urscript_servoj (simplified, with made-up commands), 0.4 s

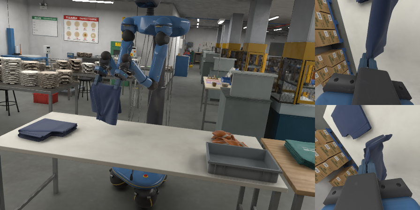R joints -31 21 108 -7 -104 103, 546 32 344, 42 11 -90, -87 -23 -43, 7. L joints -5 5 130 -9 -110 -75, 495 215 344, 42 11 -90, -87 -23 -44, 8. Torso joints 839. Base. Camera 1501 1621 687, -69 -68 -25, -71 70 8
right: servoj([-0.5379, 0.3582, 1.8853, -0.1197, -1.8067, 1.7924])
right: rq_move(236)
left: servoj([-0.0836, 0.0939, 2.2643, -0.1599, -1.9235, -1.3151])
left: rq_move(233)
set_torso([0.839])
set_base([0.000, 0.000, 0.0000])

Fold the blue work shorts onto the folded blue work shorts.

right: servoj([-0.4362, 0.3288, 1.9501, -0.1377, -1.8452, 1.8068])
right: rq_move(238)
left: servoj([-0.1940, 0.1901, 2.1574, -0.1506, -1.9140, -1.3292])
left: rq_move(242)
set_base([0.000, 0.000, -0.0001])
